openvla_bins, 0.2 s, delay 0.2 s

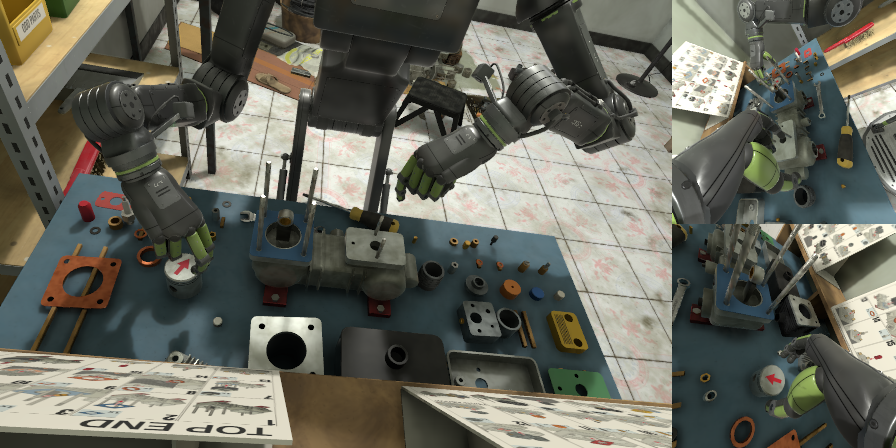R -240 37 676, -21 66 72, 78 56 -28, 70, tips 15 4 124, 23 89 125, 6 89 126, -10 40 66, -21 39 60. L 144 -52 728, -18 64 75, 94 -12 32, 39, tips 15 -10 124, 15 -84 125, 7 -43 74, -10 -40 66, -21 -39 60. Base. Camera 662, 18 -65 -74

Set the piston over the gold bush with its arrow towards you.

128 129 128 128 128 128 185 128 128 128 128 128 128 128 128 128 128 128 128 128 128 128 128 128 128 128 128 128 104 128 128 128 128 128 128 128 128 128 128 128 128 128 128 128 128 128 128
